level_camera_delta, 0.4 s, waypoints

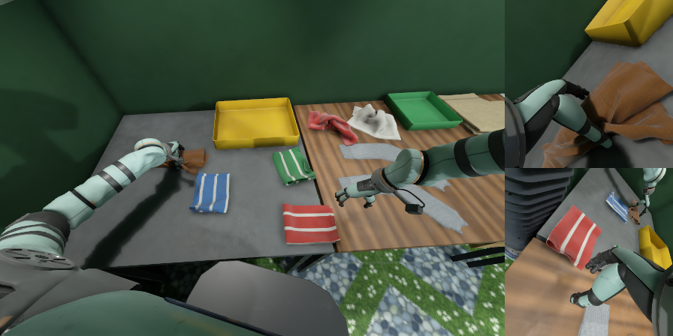R 297 528 236, 23 97 -6, -94 24 25, 53, tips 13 7 104, 18 72 106, 3 72 105. L -314 586 477, -1 99 10, 5 10 -99, 81, tips 13 11 103, 18 -88 105, 3 -90 105. Base. Head 14 49. Camera 1382, -2 81 58, 100 3 0

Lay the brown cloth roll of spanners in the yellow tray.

R500500500500500500501t500500500i500501500m500500500 L499504501491500500500t500500501i500500500m500500500 B500500500 E499500
